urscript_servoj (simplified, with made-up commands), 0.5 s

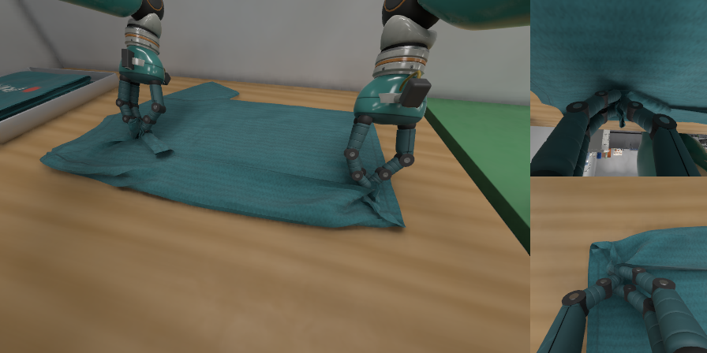R joints 81 9 -73 38 93 -104 -58, 442 -28 33, -49 -11 -86, -21 98 -1, 0, tips 0 -6 144, 12 8 146, -12 -5 143. L joints 64 58 -68 50 -81 106 -74, 407 437 38, -56 -11 -82, 21 -98 -1, 0, tips 0 9 146, 12 -5 147, -12 -5 147. Torso joints 488. Base. Head 25 45. Camera 182 34 248, 64 30 -71, 42 -91 0
right: servoj([1.4217, 0.1644, -1.2677, 0.6558, 1.6307, -1.8140, -1.0163])
right: rq_move(255)
right: set_thumb([0.000, -0.006, 0.144])
right: set_index([0.012, 0.008, 0.146])
right: set_middle([-0.012, -0.005, 0.143])
left: servoj([1.1133, 1.0145, -1.1912, 0.8735, -1.4223, 1.8523, -1.2945])
left: rq_move(255)
left: set_thumb([0.000, 0.009, 0.146])
left: set_index([0.012, -0.005, 0.147])
left: set_middle([-0.012, -0.005, 0.147])
set_torso([0.488])
set_base([0.000, 0.000, 0.0000])
set_head([0.4356, 0.7842])

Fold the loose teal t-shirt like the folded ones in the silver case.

right: servoj([1.4169, 0.1800, -1.2662, 0.6703, 1.6281, -1.8157, -1.0178])
right: rq_move(153)
right: set_thumb([0.000, -0.035, 0.146])
right: set_index([0.012, 0.034, 0.147])
right: set_middle([-0.012, 0.033, 0.147])
left: rq_move(152)
left: set_thumb([0.000, 0.035, 0.145])
left: set_index([0.012, -0.034, 0.146])
left: set_middle([-0.012, -0.033, 0.146])
set_base([0.000, 0.000, -0.0001])
